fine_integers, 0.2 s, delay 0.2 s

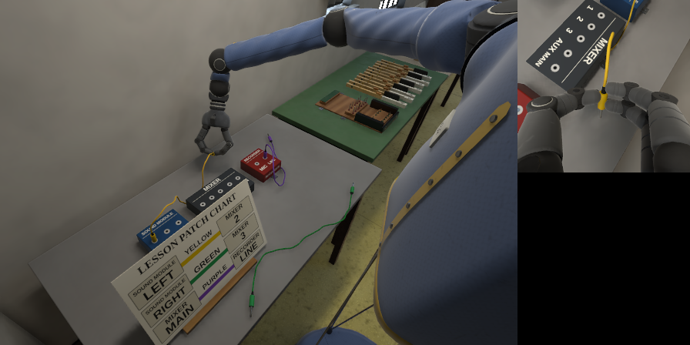R 786 -372 884, -11 50 -86, 96 27 3, 6, tips 0 -16 159, 15 11 160, -15 13 161. Base. Camera 272 409 1665, 27 -67 -69, -91 -40 4
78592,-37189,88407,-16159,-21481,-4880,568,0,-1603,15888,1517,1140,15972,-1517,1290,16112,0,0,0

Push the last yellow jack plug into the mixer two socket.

74714,-28534,92104,-13439,-18128,-7609,0,0,-712,15381,1517,592,15687,-1517,396,15687,2,4,0
